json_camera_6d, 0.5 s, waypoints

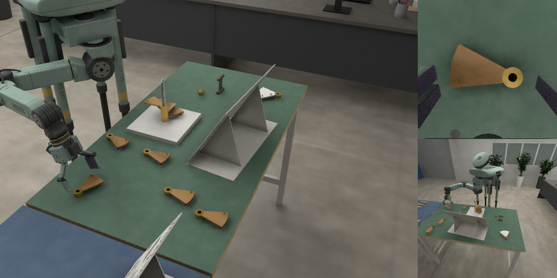R -419 135 1357, 33 85 41, -43 52 -74, 120. Base. Camera 947, 1 -81 -58
{"arm": {"position": [-0.419, 0.135, 1.357], "rotation": [0.843, -0.069, -0.533, -0.427, 0.518, -0.742], "gripper": 0.120}, "base": [0.000, 0.000, 0.000]}

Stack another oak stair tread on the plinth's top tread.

{"arm": {"position": [-0.419, 0.154, 1.372], "rotation": [0.841, -0.070, -0.537, -0.427, 0.525, -0.737], "gripper": 0.093}, "base": [0.000, 0.000, 0.000]}
